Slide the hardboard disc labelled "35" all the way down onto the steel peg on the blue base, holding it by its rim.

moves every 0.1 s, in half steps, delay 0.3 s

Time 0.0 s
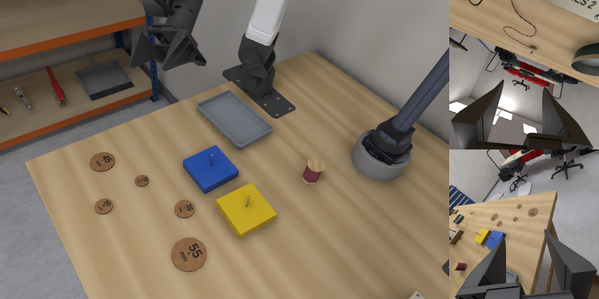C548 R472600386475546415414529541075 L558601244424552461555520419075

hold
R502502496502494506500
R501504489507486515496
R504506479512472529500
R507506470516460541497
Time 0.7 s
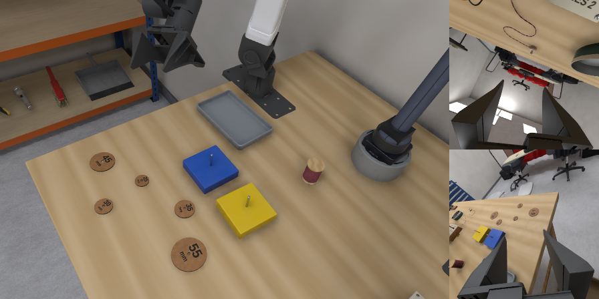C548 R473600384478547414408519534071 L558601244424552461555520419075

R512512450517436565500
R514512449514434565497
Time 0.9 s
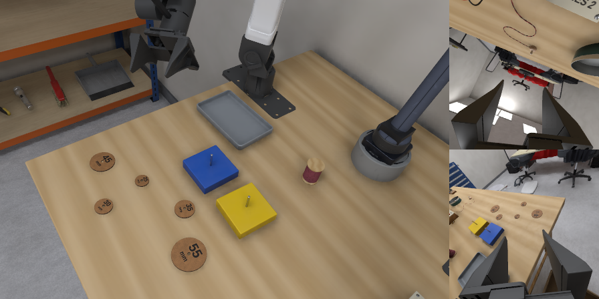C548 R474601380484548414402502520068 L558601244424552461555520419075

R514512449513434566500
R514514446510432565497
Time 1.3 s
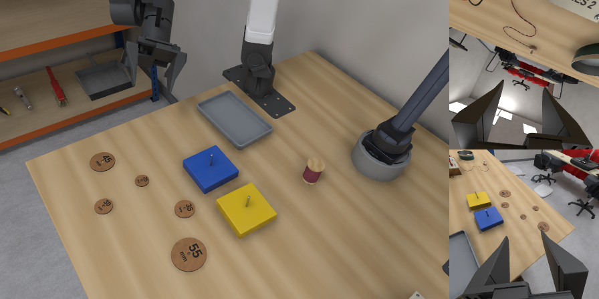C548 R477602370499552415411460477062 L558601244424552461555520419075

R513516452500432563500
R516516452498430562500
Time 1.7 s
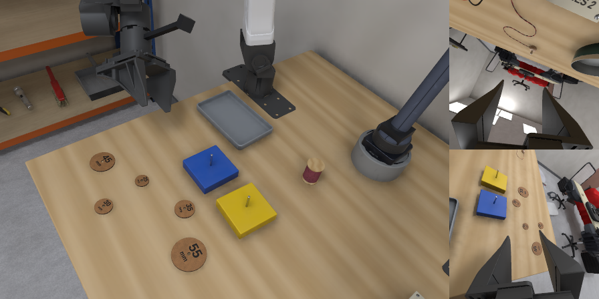C548 R480605360514556418455430444056 L558601244424552461555520419075

R516520452491430557500
R518518451487428558497
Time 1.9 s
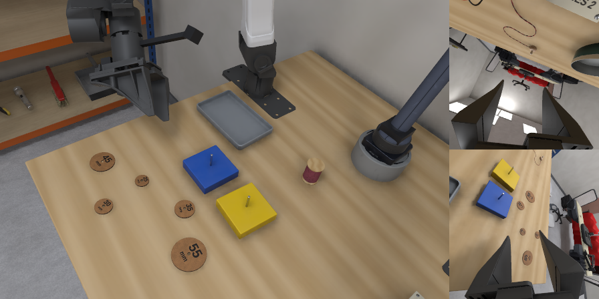C548 R483607354523558422493421439056 L558601244424552461555520419075

R519516453486428557500
R517518454483428556500
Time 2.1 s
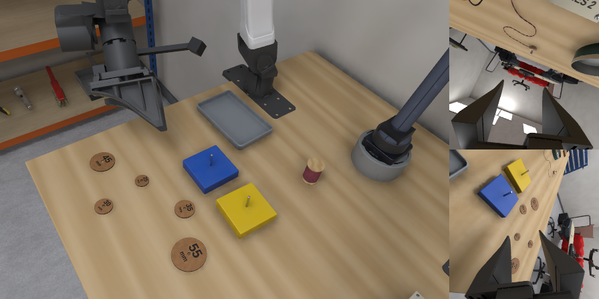C548 R484608349529560426523420444056 L558601244424552461555520419075

R517518457480426556500
R517520459479428554500
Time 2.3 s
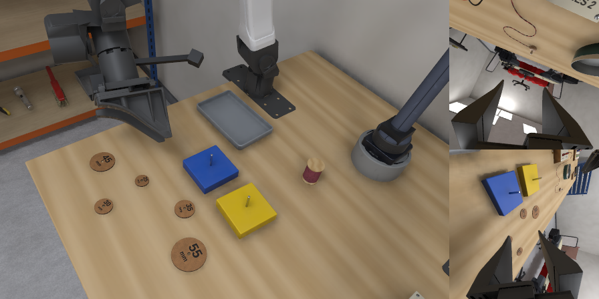C548 R486609346533562429543423453053 L558601244424552461555520419075

R517520459478426553500
R515520461475426550500
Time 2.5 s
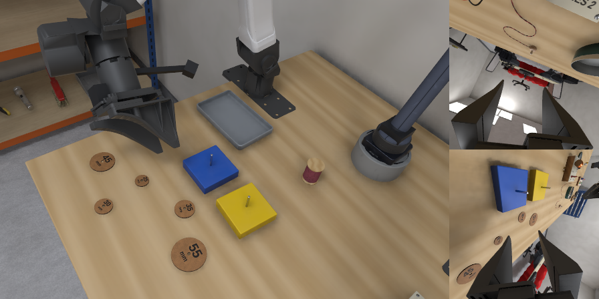C548 R488611342538563433566430472053 L558601244424552461555520419075

R515520463474426548500
R515522463471424548500
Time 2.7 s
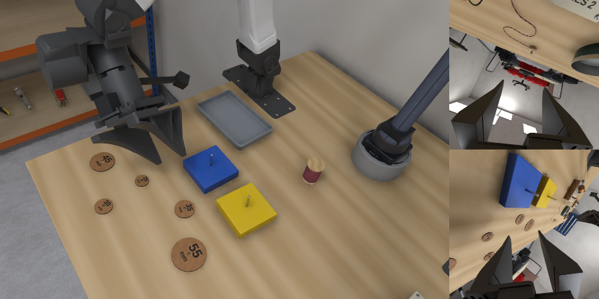C548 R489612338543565438582443497053 L558601244424552461555520419075

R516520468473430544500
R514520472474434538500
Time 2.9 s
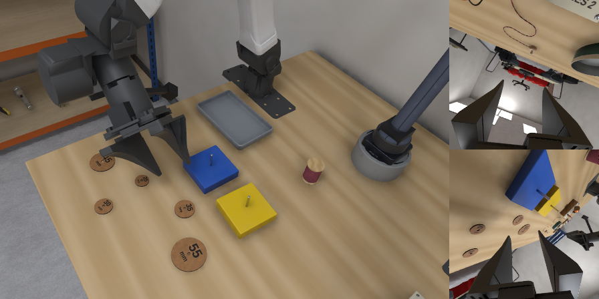C548 R491614334547567443588458523053 L558601244424552461555520419075

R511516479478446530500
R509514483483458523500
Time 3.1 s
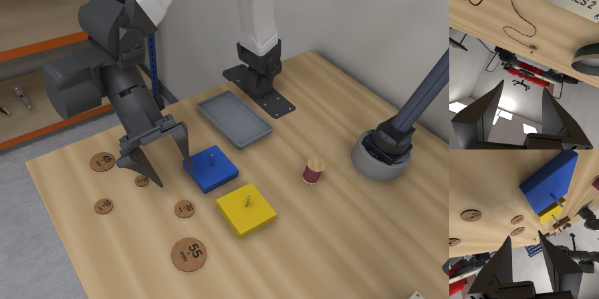C548 R492616331550569447584475547053 L558601244424552461555520419075

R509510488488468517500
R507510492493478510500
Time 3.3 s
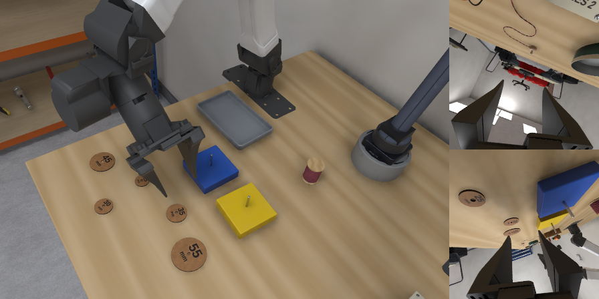C548 R494617329553570451576488564053 L558601244424552461555520419075

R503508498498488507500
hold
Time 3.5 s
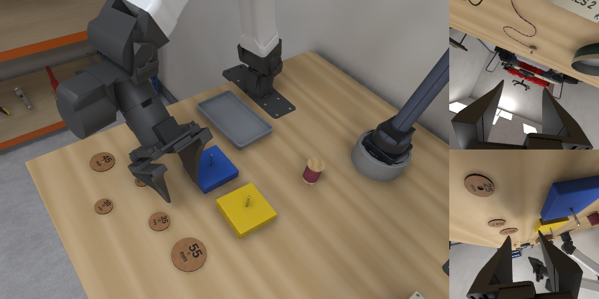C548 R495618328554571453568496573053 L558601244424552461555520419075

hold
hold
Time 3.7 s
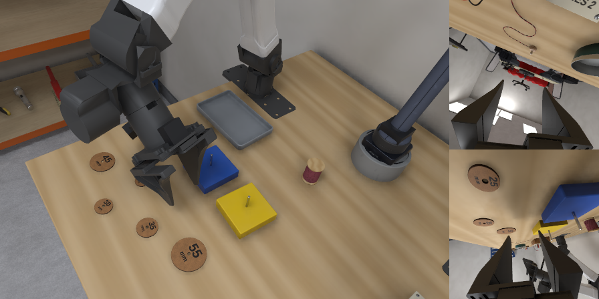C548 R495618327554571455565499576053 L558601244424552461555520419075

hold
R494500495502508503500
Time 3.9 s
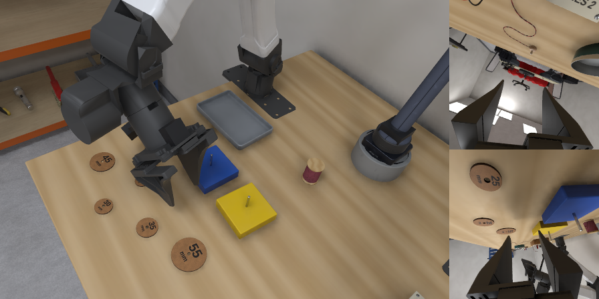C548 R495618327554571455565499576053 L558601244424552461555520419075

R485494487504520505503
R470486480502536506500
R460480478500548507500
R455482474498554504500
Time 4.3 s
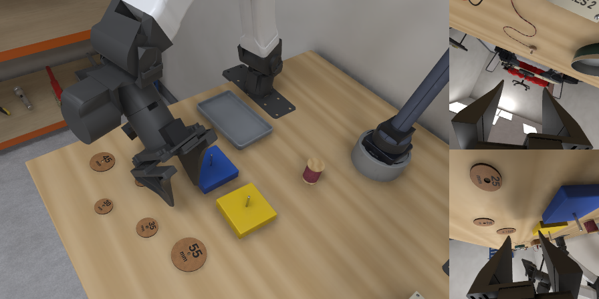C548 R494619326552572454568499574053 L558601244424552461555520419075

R454490470496556501500
R459502473493550500500
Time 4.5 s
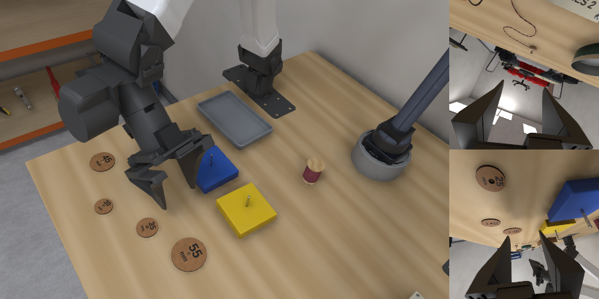C548 R491618324544573448577499564056 L558601244424552461555520419075

R467510483493542500500
R477510490494528499500
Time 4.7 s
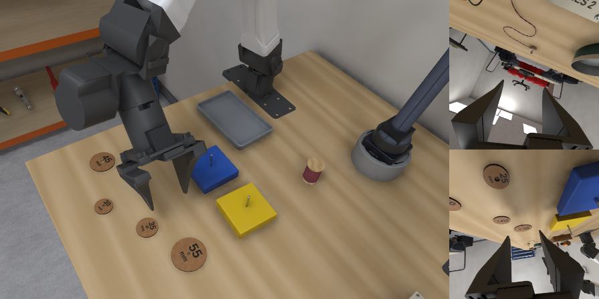C548 R487616321534573440587500549056 L558601244424552461555520419075

R485506494494518499500
R490502497496510501500
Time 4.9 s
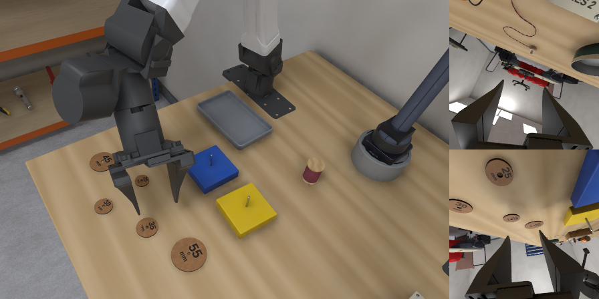C548 R483617319524571434594500534056 L558601244424552461555520419075

R497502502498506501500
hold
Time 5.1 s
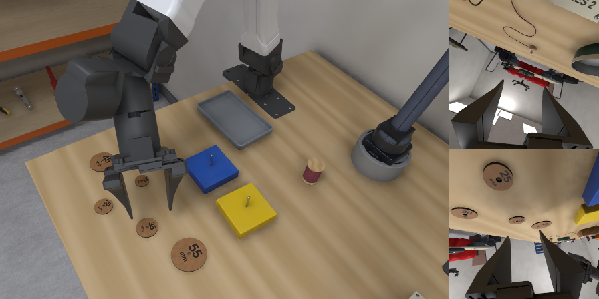C548 R482619318519570431596500526056 L558601244424552461555520419075

R495496504
hold
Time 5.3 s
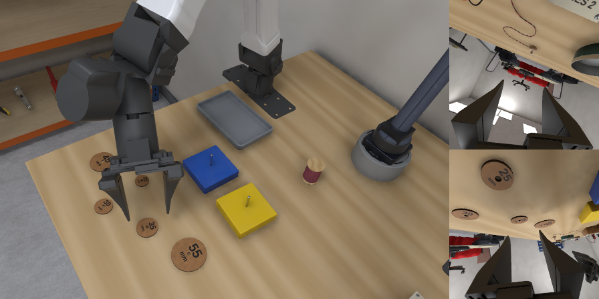C548 R481619317518569430597500524056 L558601244424552461555520419075

hold
R496510498498502501497
